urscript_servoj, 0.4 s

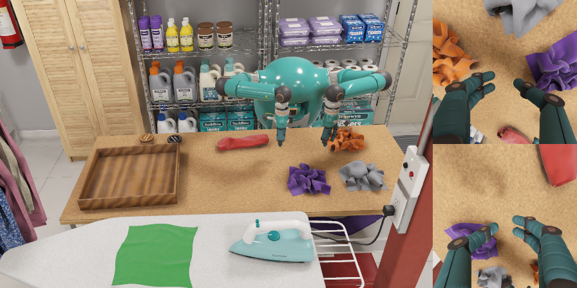R joints 138 56 -83 85 112 -97 -111, 544 -101 120, -1 0 -100, -99 15 1, 23, tips 0 -19 144, 12 21 146, -12 21 146. L joints 139 56 -85 86 -67 95 25, 545 104 119, 0 0 -100, 83 -56 0, 31, tips 0 23 144, 12 -24 146, -12 -24 146. Torso joints 333. Base. Camera 1927 -270 1102, -81 -7 -58, -5 100 -5
servoj([2.4108, 0.9756, -1.4543, 1.4921, 1.9475, -1.6848, -1.9425]) # right
rq_move(209) # right
set_thumb([0.000, -0.019, 0.144]) # right
set_index([0.012, 0.021, 0.146]) # right
set_middle([-0.012, 0.021, 0.146]) # right
servoj([2.4308, 0.9839, -1.4916, 1.4963, -1.1770, 1.6616, 0.4422]) # left
rq_move(193) # left
set_thumb([0.000, 0.023, 0.144]) # left
set_index([0.012, -0.024, 0.146]) # left
set_middle([-0.012, -0.024, 0.146]) # left
set_torso([0.333])
set_base([0.000, 0.000, 0.0000])

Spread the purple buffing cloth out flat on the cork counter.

servoj([2.4067, 0.9102, -1.4939, 1.3969, 1.9397, -1.6566, -1.9040]) # right
rq_move(201) # right
set_thumb([0.000, -0.022, 0.146]) # right
set_index([0.012, 0.022, 0.147]) # right
set_middle([-0.012, 0.022, 0.147]) # right
servoj([2.3886, 0.9089, -1.4725, 1.3771, -1.2242, 1.6738, 0.1234]) # left
rq_move(189) # left
set_thumb([0.000, 0.026, 0.146]) # left
set_index([0.012, -0.024, 0.147]) # left
set_middle([-0.012, -0.024, 0.147]) # left
